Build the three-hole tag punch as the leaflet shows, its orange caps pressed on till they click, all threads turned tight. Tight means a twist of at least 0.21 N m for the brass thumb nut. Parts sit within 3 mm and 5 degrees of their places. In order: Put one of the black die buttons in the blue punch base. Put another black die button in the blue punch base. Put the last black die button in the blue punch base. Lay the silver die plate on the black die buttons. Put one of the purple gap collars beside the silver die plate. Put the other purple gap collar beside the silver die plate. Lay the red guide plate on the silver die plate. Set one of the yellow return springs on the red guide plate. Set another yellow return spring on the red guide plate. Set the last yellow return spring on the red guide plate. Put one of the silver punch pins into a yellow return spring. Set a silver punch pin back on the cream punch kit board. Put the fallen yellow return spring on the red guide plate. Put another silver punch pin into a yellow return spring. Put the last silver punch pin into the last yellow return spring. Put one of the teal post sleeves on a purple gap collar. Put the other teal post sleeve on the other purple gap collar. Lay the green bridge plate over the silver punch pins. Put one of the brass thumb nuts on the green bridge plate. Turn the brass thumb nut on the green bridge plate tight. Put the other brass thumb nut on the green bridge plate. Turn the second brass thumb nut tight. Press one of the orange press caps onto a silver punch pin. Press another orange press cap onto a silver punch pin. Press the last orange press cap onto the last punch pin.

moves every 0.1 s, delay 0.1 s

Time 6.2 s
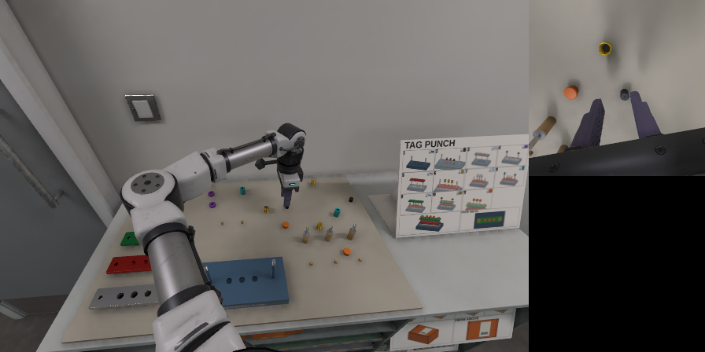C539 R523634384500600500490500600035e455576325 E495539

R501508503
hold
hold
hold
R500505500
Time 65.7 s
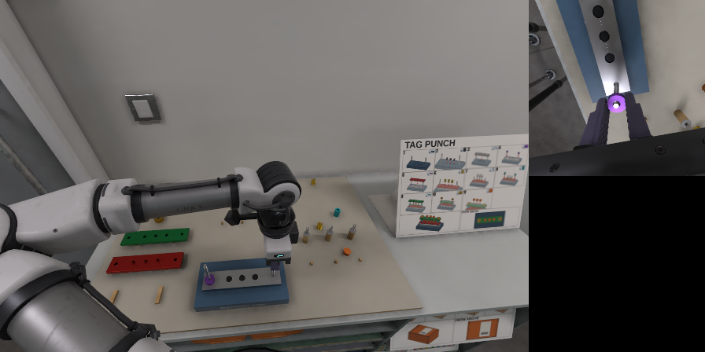C539 R509620320500600500492500600021e424558287 E495539

R500506500
R500505500
R500500500
hold
hold
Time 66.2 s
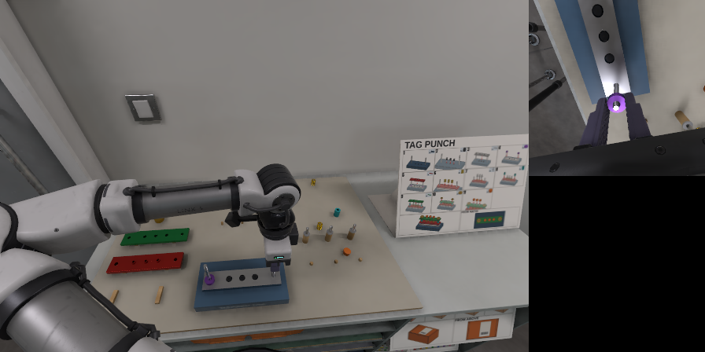C539 R509621320500600500492500600021e424557287 E495539

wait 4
R500501499
hold
R500502499
hold
R500502500
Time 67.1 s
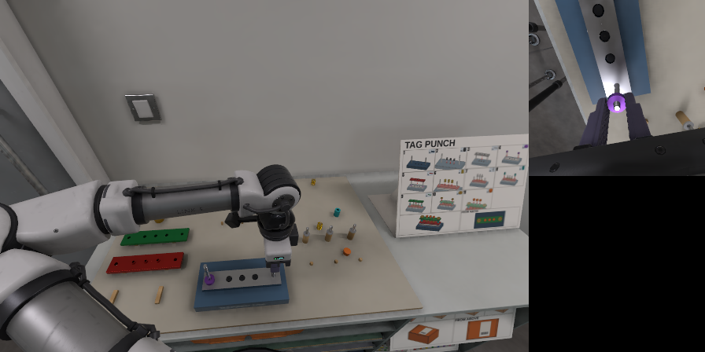C539 R509622319500600500492500600021e424558287 E495539

hold
hold
hold
R500505500
R500511500
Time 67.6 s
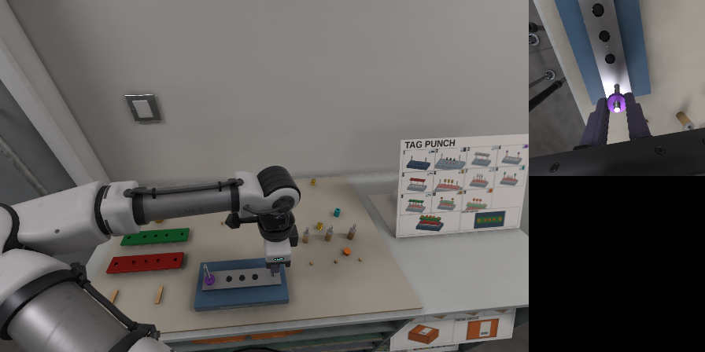C539 R509623319500600500492500600021e424558287 E495539

R500518500
R500522500
R501521500
R500518500e502504504
R500512499
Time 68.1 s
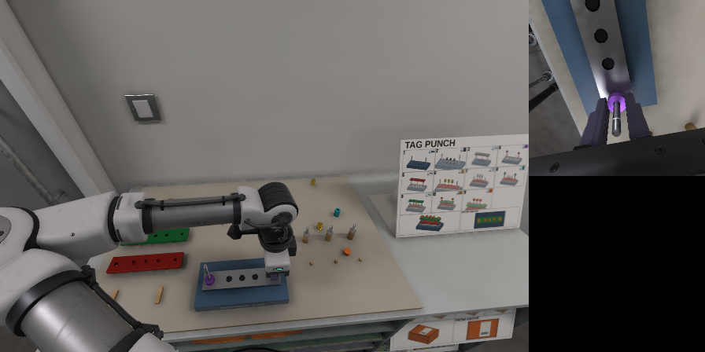C539 R509633320500600500492500600021e424563290 E495539

R500507499
hold
hold
R500501500500500500513
hold
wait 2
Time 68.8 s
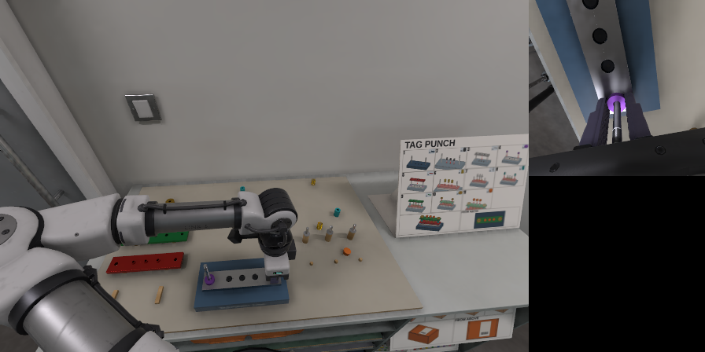C539 R509635320500600500492500600028e424563290 E495539

hold
hold
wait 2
R500494500
R500487500
R500476500
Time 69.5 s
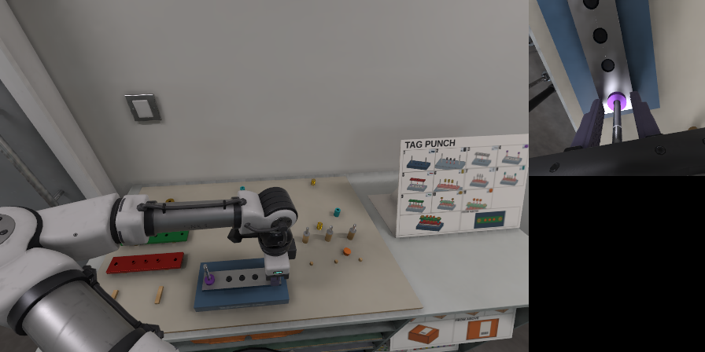C539 R509632319500600500492500600034e424562289 E495539

R499466500500500500529
R496459501e501483489
R491459502e498484484
R480468504
R470480505
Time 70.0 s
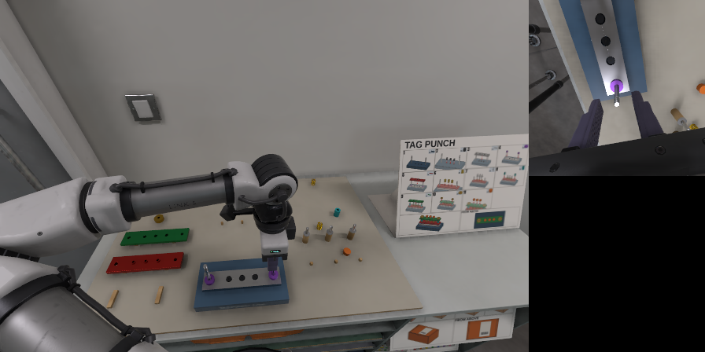C539 R505613320500600501492499600053e422556282 E495539

R459492506
R451501507e484515460
R448505507e486516459
R447506507e489517462
R447507507e492516465
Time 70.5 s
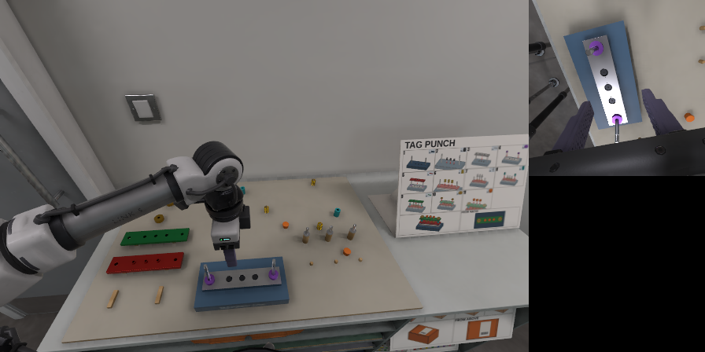C539 R480613324501600500492500600063e414564261 E495539

R448508507e494515469
R448511507e496515473
R449514508e497516478
R450517508500500501500e498513481
R450519507
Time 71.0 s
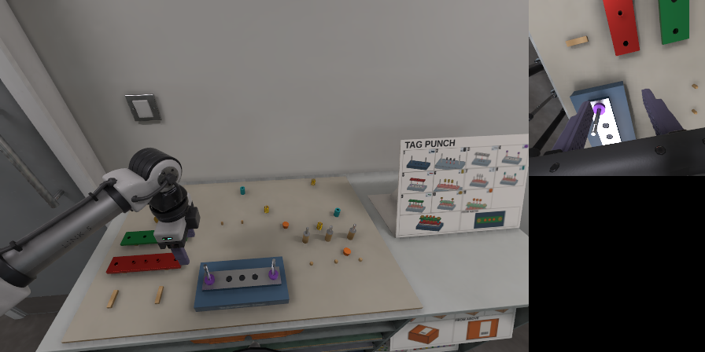C539 R452619328501600500492500600063e411572247 E495539

R450520507
R452520507
R456521507e500509495
R461521506
R472518504
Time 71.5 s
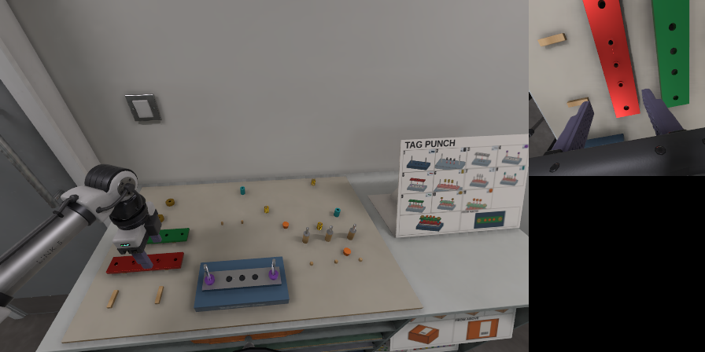C539 R427629331500600499492501600063e411579242 E495539

R483516503
R492512502500501501500
R497507501
R500503501
hold
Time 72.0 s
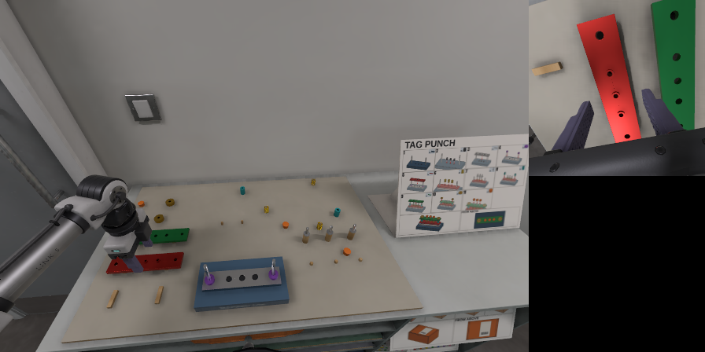C539 R423635332500600500493500600063e411582242 E495539

hold
hold
R500504499
R499508498500499500500
R499512498
R500514499
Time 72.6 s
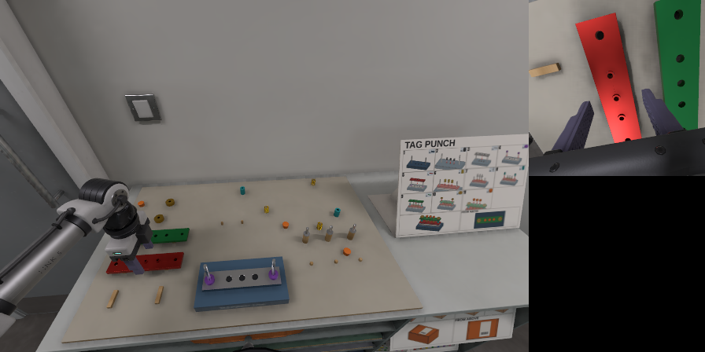C539 R422638331500600500492500600063e411584242 E495539

R500513500
R500510500
R500505500
hold
R500500500
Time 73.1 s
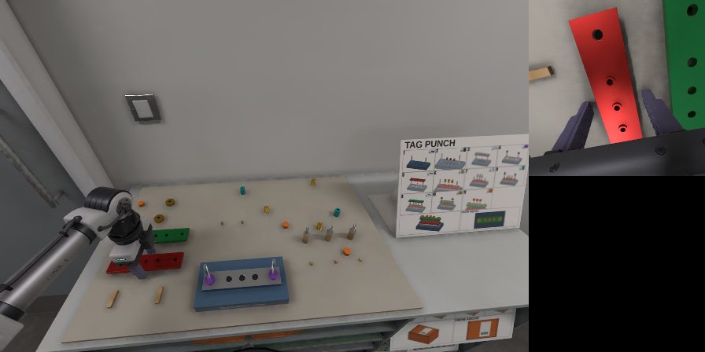C539 R422642331500600500492500600063e411586242 E495539

R500500500500500500460
R500500500500500500460
R500500500500500500460
hold
R500500500500500500460
R500500500500500500490
R500500500500500500490
R500500500500500500490
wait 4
R501495500
R504489499e500493500
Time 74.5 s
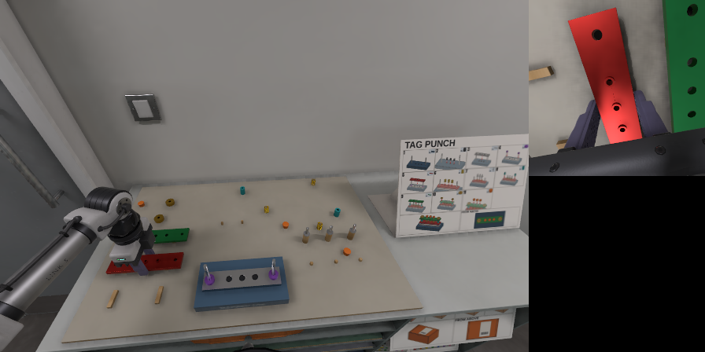C539 R422642331500600499492501600044e411586242 E495539

R511481498e499487498
R519475496
R529471494
R537468493
R542469492e500483504
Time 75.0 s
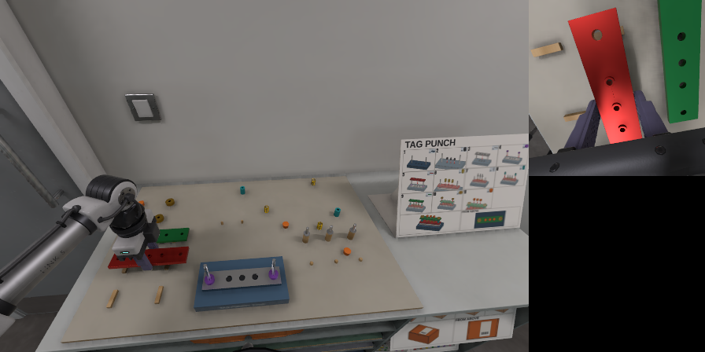C539 R433630329499600500492500600044e411579242 E495539

R543470491e501480507
R545473491e501481510
R546476491e501485513
R547481491e501486516
R549486491e502485520
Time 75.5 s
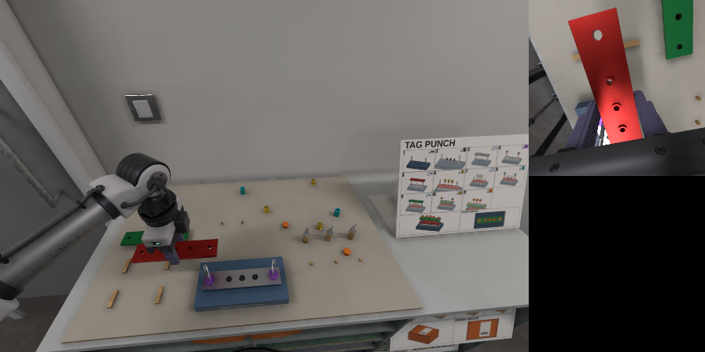C539 R456616324499600500492500600044e412570248 E495539

R551491490e503485524
R551494490e504487528
R547497491e504489528
R541500492e505490527
R530504494e505492521
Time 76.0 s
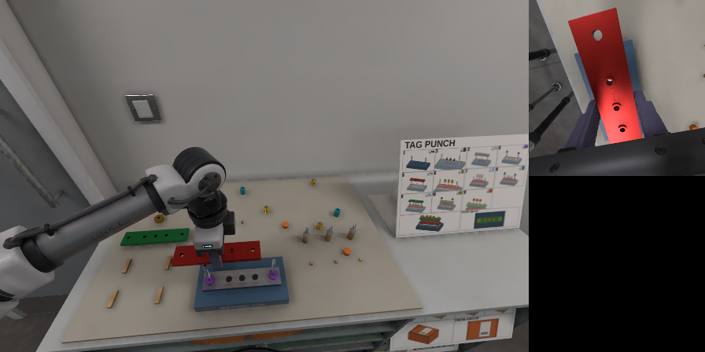C539 R482613319499600500492500600044e414563262 E495539

R520507497
R510507499
R503505500
R500502500
hold
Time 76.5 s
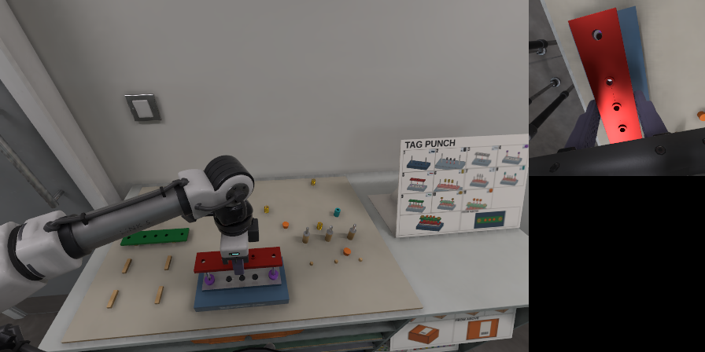C539 R489616318500600500492500600044e415563266 E495539

hold
R500500500
R501501499
R501502499
R501503500
R500504500
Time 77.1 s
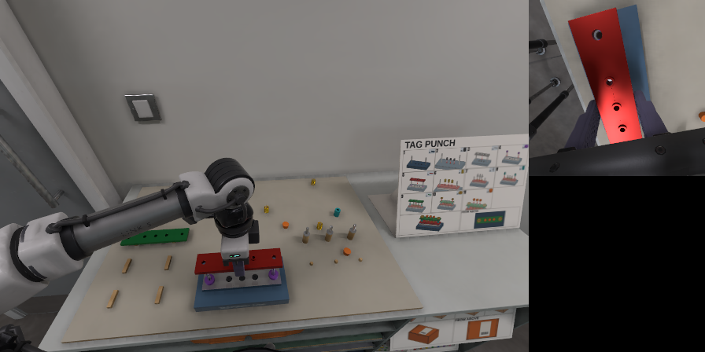C539 R489617318500600500492500600044e415563266 E495539

R500505500
R500505500
R500504500
R500504500
R500504500
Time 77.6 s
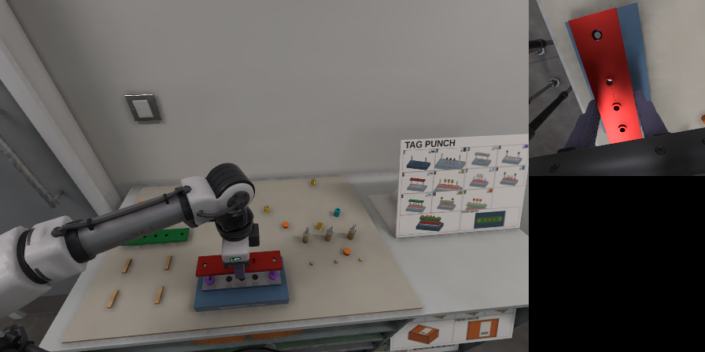C539 R489620318500600500492500600044e415565266 E495539

R500504499
R500504499
R500504500
R500505500
R500504500
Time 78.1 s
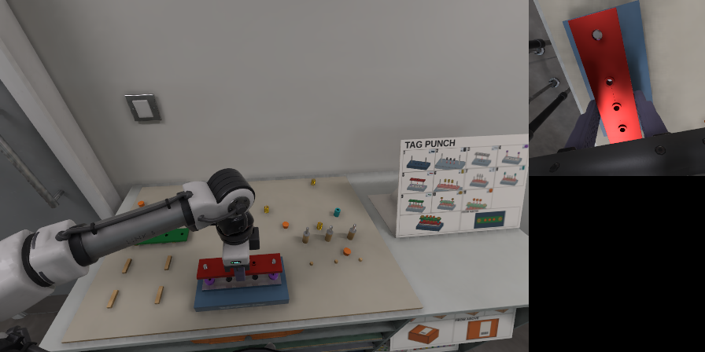C539 R489623318499600500492500600044e415566267 E495539

hold
hold
hold
R500505500
R500512500
R501519500e499506502
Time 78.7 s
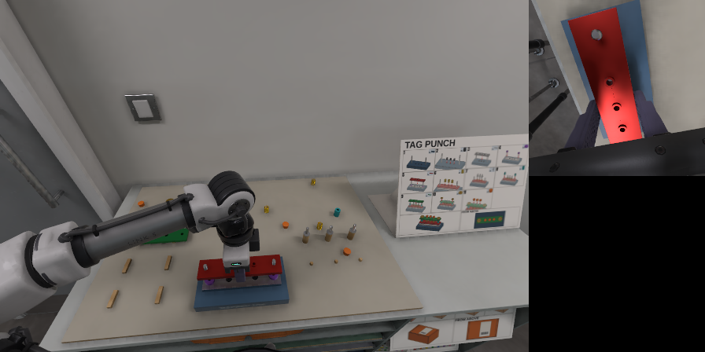C539 R489625318500600500492500600044e414568267 E495539

R501522499e499508502
R500517499e499507501
R500509500e499504500
R500503500
hold
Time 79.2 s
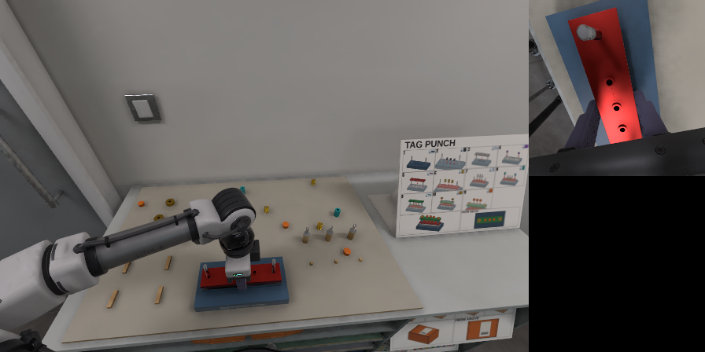C539 R489633318500600500492500600044e414570268 E495539

hold
R500500500500501500510
hold
R500500499500500500500
hold
hold
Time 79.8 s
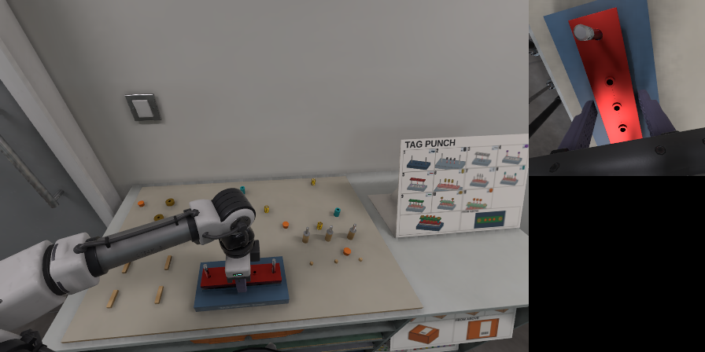C539 R489633318500600500493500600054e414570268 E495539

hold
R500495500
R500488501500500500482
R501483506
R503481512
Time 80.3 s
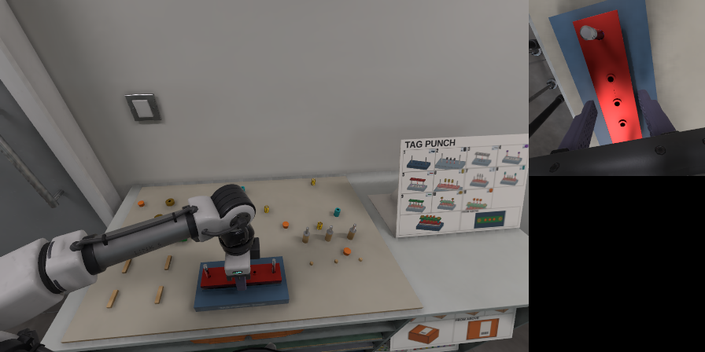C539 R489629319500600500492500600046e414569268 E495539

R505484523
R507489533e510491529
R510497541e514494537
R512503546e516498540
R512506548e518502540
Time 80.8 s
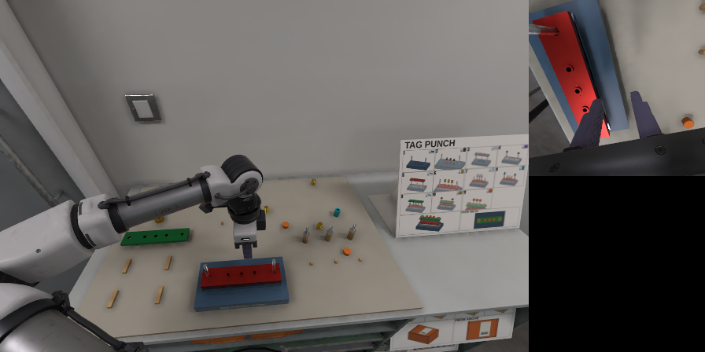C539 R494625337500600499493501600036e420566284 E495539

R511506549
R512506549
R512506549e523504536
R512506549501500501500e524503534
R511506548e525504532
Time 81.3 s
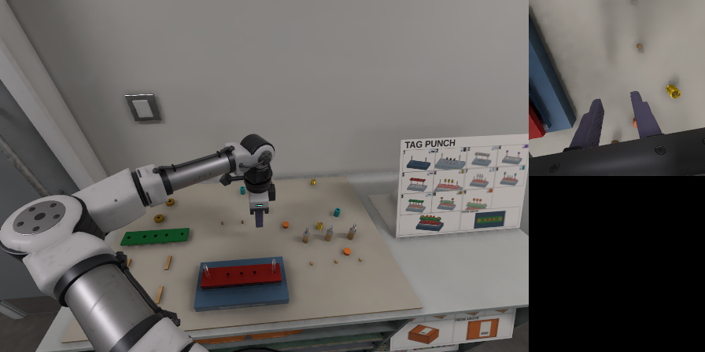C539 R501627362500600499493501600036e432568304 E495539

R510508543e523508528
R509510537e520509523
R506511527e515507516
R504511517e510505510
R502509508
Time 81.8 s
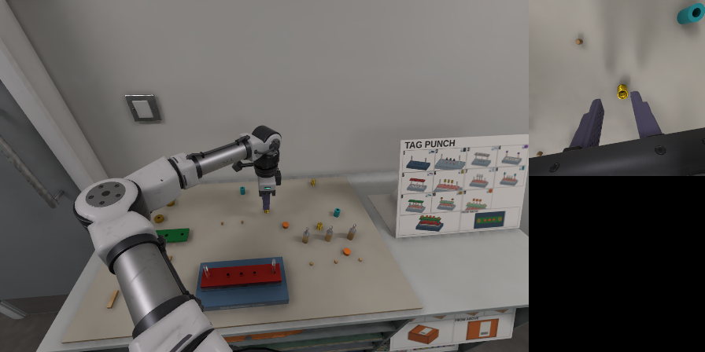C539 R505632380500600500493500600036e442572315 E495539

R500506502
hold
hold
R500501500
hold
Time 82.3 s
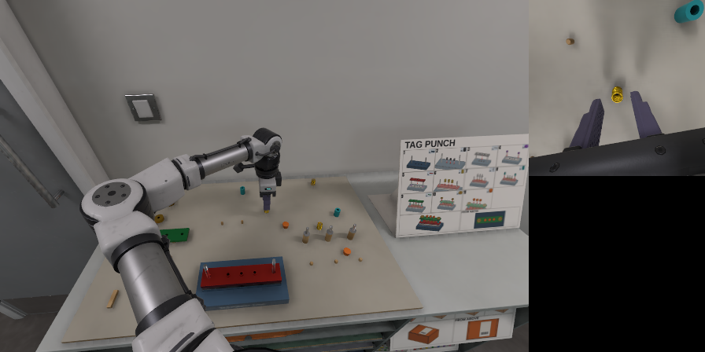C539 R505634380500600500493500600036e442573315 E495539

hold
hold
R501503500
R502507500
R502513500
R501516500
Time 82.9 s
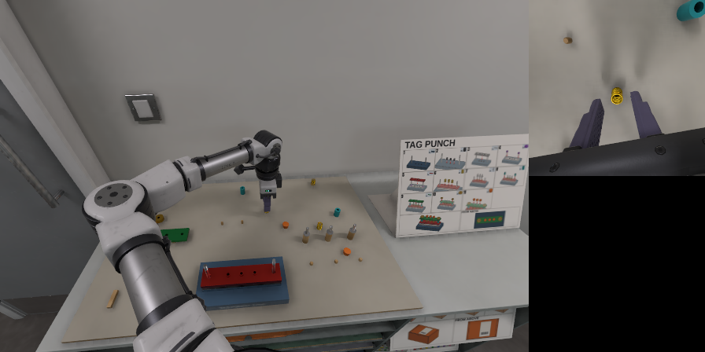C539 R506637380500600500492500600036e442574316 E495539

R500514500
R500510500
R500505500
R500502500
hold
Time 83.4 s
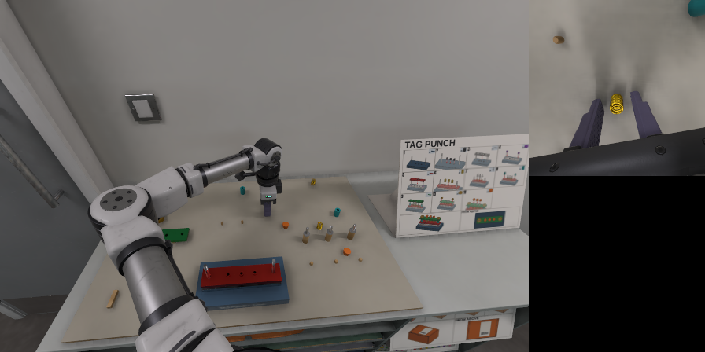C539 R506641380500600500493500600036e442577316 E495539

R500500500500500500464
hold
hold
hold
hold
hold
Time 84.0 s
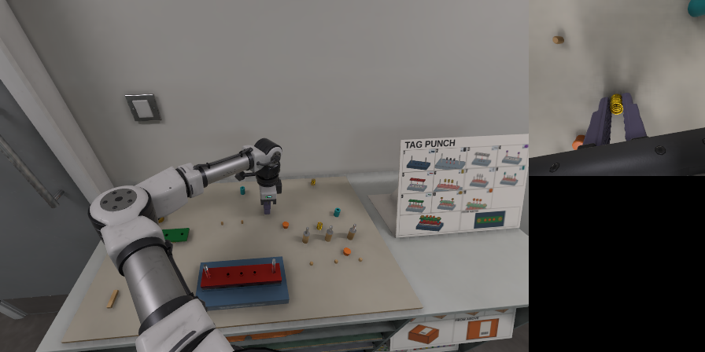C539 R506641380500600500493500600015e442577316 E495539

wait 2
R500495499
R499490496
R498485488e494487493
R497482478
R495481467
R494483457
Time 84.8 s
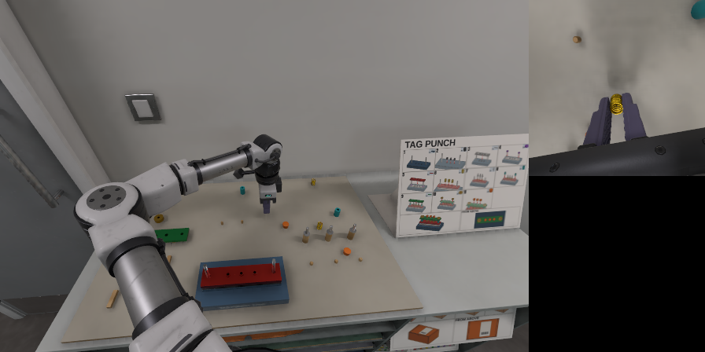C539 R505634373500600501493499600015e437571310 E495539

R494486451e476490471
R494487448e477489469
R493488447e478490467
R493489447e479492466
R493489447e481491465
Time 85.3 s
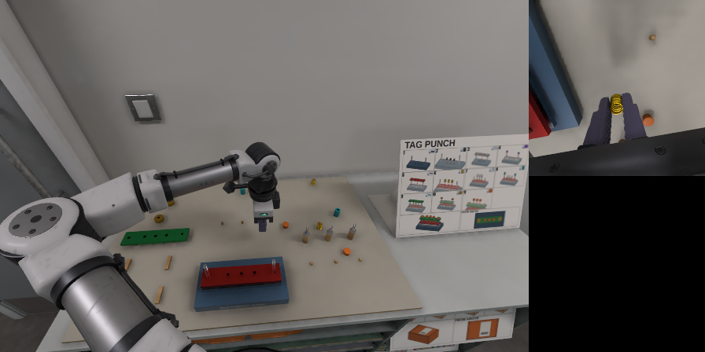C539 R501628347500600501493499600015e425566294 E495539

R494489448e482493465
R494492452499500499500e485496466
R495495459
R496500470
R498505481
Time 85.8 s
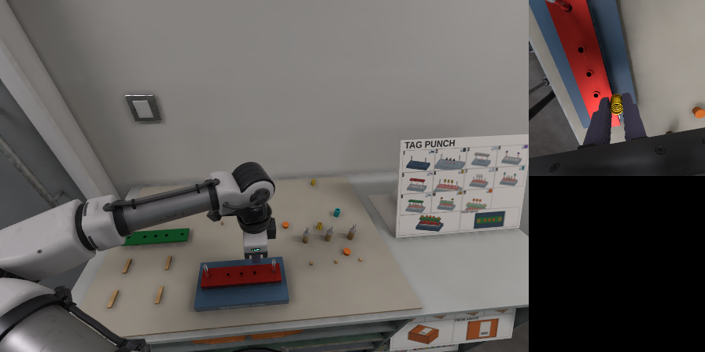C539 R498624322500600501493499600015e418565277 E495539

R499507491
R500506497
hold
hold
R500500500
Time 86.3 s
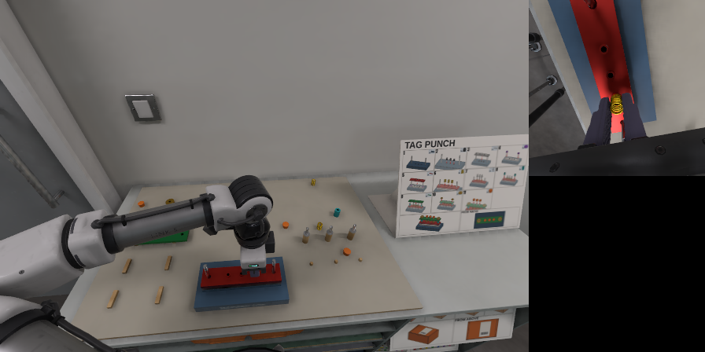C539 R497627319500600500493500600015e417566276 E495539

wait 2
R500501500
R501502500
R501504500
R500505500
R500505500
R500505500
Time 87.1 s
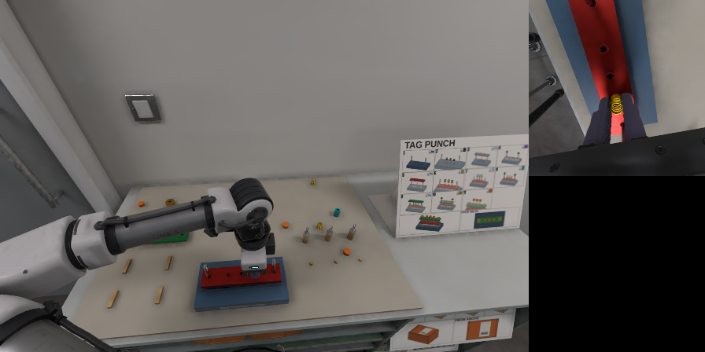C539 R497629319500600500493500600015e417567277 E495539

hold
R500500500
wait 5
R500500500500500500511
hold
hold
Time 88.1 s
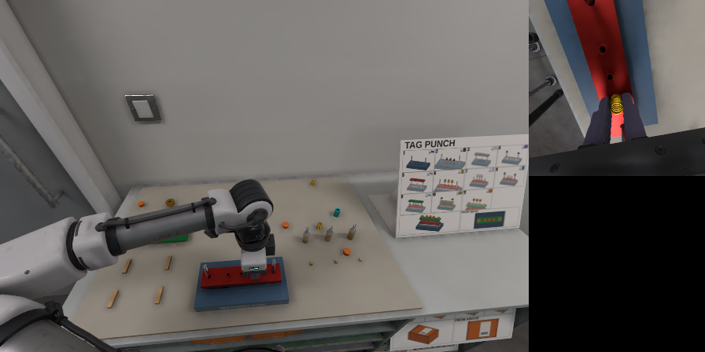C539 R497629319500600500493500600022e417568277 E495539

hold
hold
hold
R500494500
R501487500500500500509
R504479504500501500500
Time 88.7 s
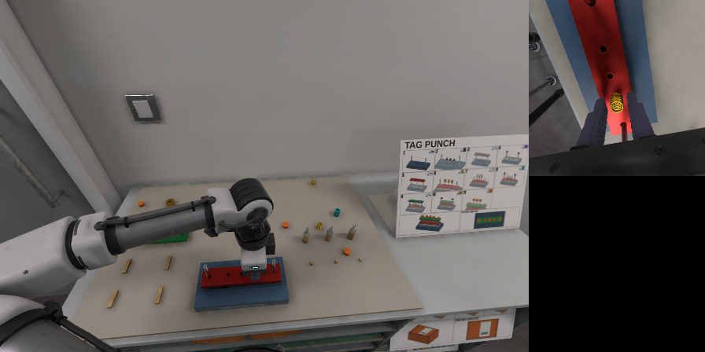C539 R497626319500600500493500600026e417567276 E495539

R508473509500503500500
R516474516500505500500
R525479522500508500500e519485535
R532490529500510501500e526487545
R537501533500511501500e530495550
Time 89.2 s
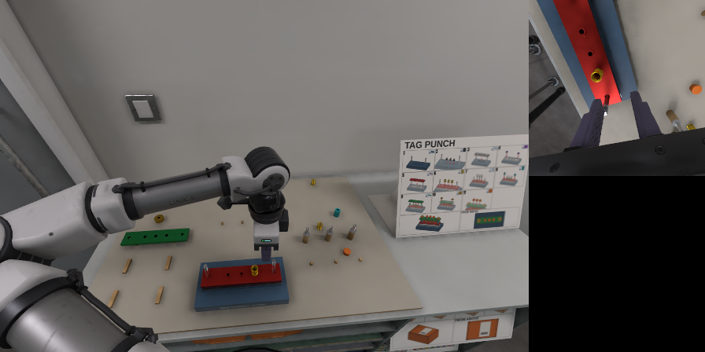C539 R508615328500600500504500600035e425560291 E495539

R539509534500512500500e533502549
R539512534500512500500e533506545
R539513535501512500500e535508542
R539514535501512500500e538509539
R539515535500511499500e537509534
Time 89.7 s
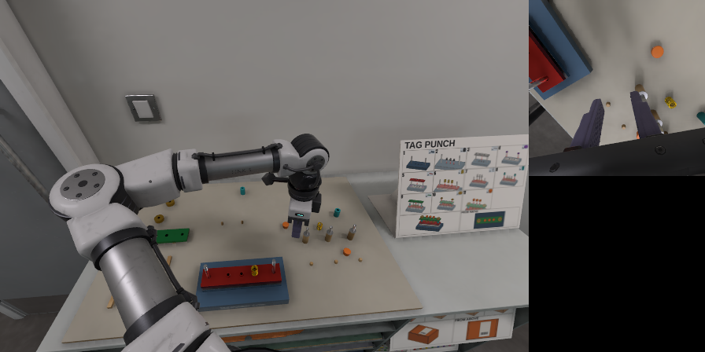C539 R529621346499600500526500597035e444563315 E495539

R538517534500511499500
R534519530501510500500
R528521525501509500500
R520521518501507500500
R512519512501504499500
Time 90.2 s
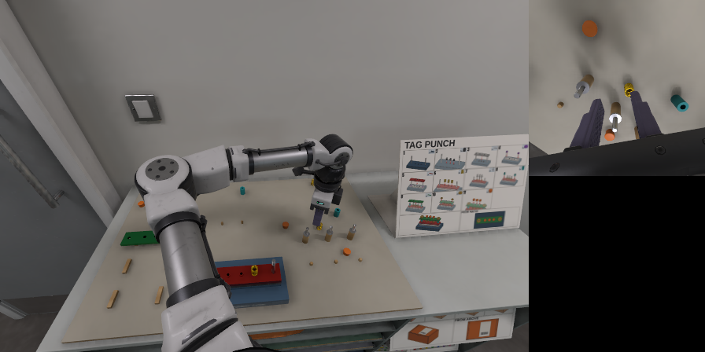C539 R546630360499600499542501591035e462569328 E495539

R505514506
R501508502
Re501498500
R500501500
hold
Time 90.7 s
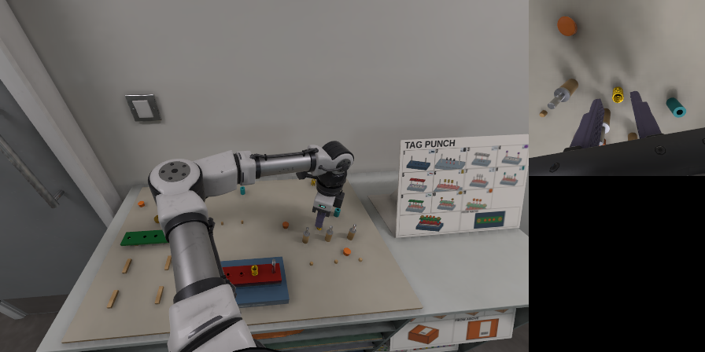C539 R547634362500600500543500590035e463571329 E495539

hold
R501504500
R502508500
R502513500
R501516499
R500515499
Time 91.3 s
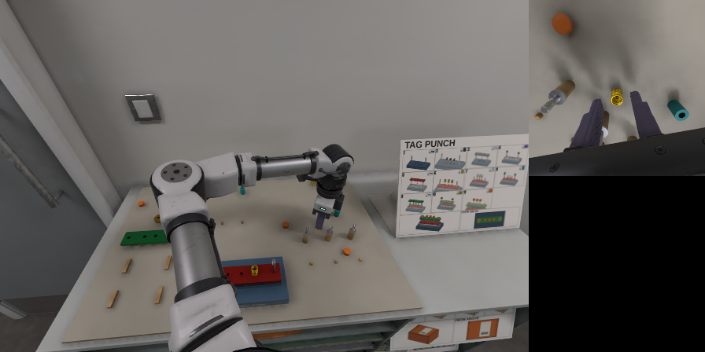C539 R548638362500600500543500590035e463574329 E495539

R500511500
hold
hold
R500500500500500500465
hold
hold
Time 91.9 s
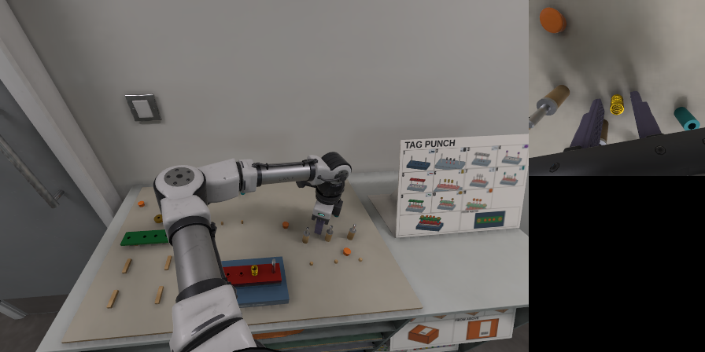C539 R548642362500600500543500590035e463576329 E495539

hold
hold
hold
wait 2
R500495500
R498488499
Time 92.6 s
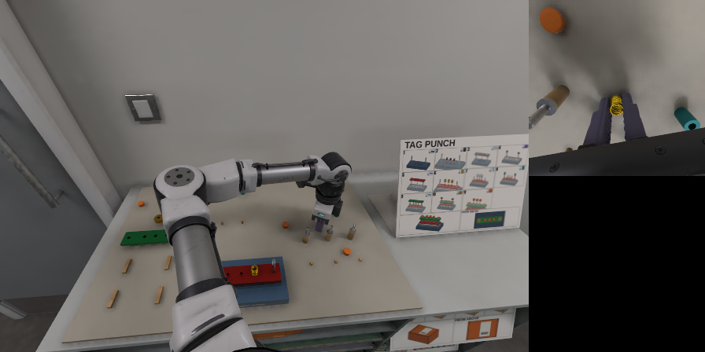C539 R548642362500600500543500590015e463575329 E495539

R494479496500499500500e495486496
R489472492500497500500e489481492
R482468487500495500500e483481488
R475470482500494500500e476483483
R469477477499492500500e470486478
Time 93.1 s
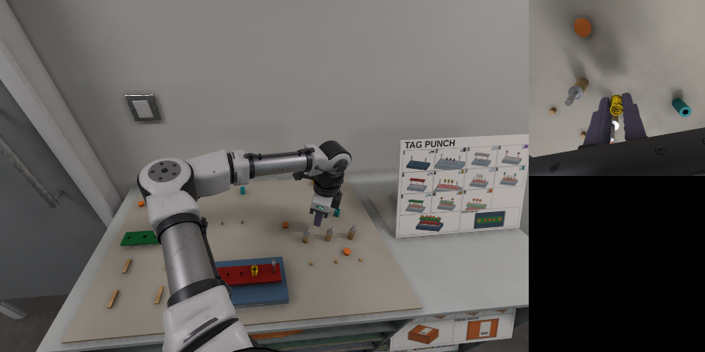C539 R542629358500600501538499592015e455567324 E495539

R465484473499491500500e465489473
R462490471499490500500
R460494470499490501500
R460496469500490501500
R460496469500490500500e465495458
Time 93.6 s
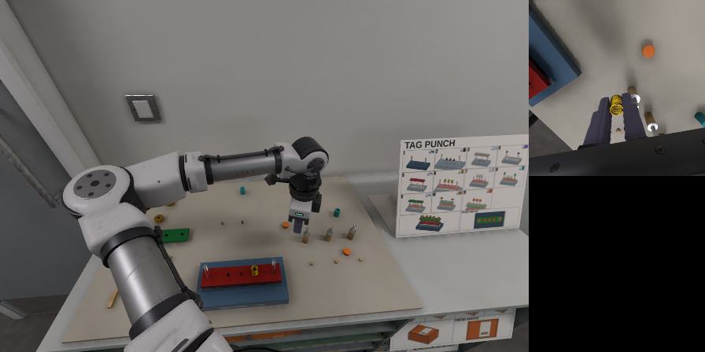C539 R522622343500600500522500598015e436564307 E495539

R460496469499489500500e467495455
R460496469499489500500e469498452
R460497470499490500500e471501449
R462498471499490500500
R466503474500491500500
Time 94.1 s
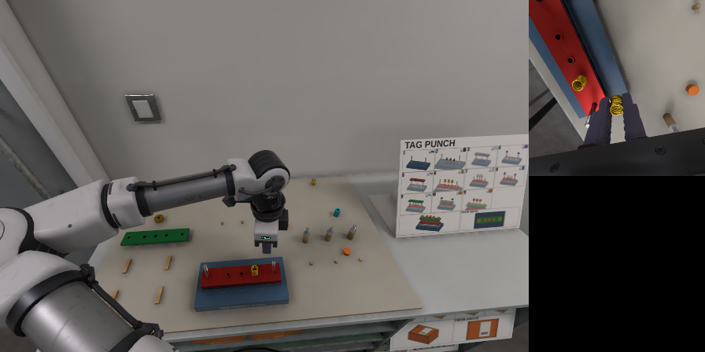C539 R501621327500600500503500600015e420563281 E495539

R472507478500493500500
R480512485500495500500
R488513491
R495511496499499501500
R499507499
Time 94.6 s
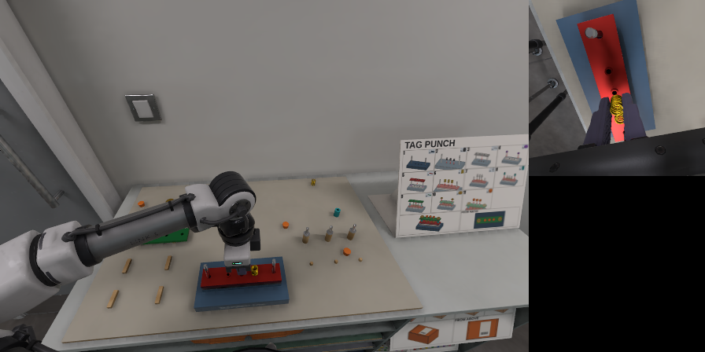C539 R489625318500600500493500600015e414568267 E495539

hold
R500501500
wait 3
R501501500
R501502500
R500504500
